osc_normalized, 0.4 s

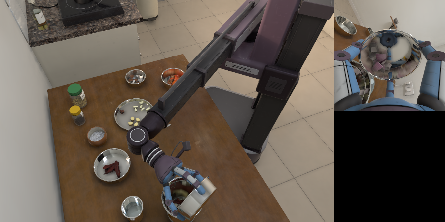R -14 931 1033, -94 34 -7, 26 82 50, 115, tips 0 -64 147, 55 34 147, -58 37 147. Camera -46 1189 1756, 26 -55 -80, -91 -41 -1

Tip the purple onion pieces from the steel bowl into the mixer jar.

[0.043, -0.015, 0.164, 0.049, 0.156, 0.001, -0.41, 0.000, 0.000, 0.000, -0.007, 0.001, 0.000, 0.000, 0.000, 0.000]
